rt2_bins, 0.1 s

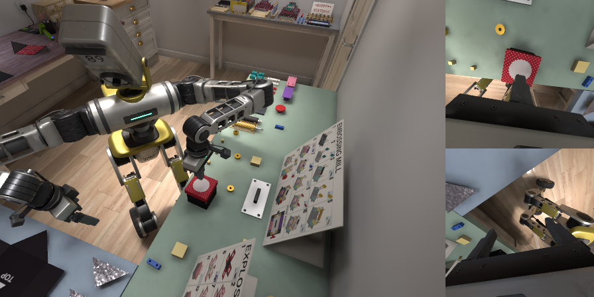R 307 -264 124, -12 29 -95, -93 -37 0, 102. L 370 98 137, 0 0 -100, 56 -83 0, 0. Base. Camera 813 -92 774, -59 36 -72, 51 86 2

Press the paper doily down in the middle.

0 128 128 128 128 128 128 19 128 128 128 128 128 128 255 128 128 128
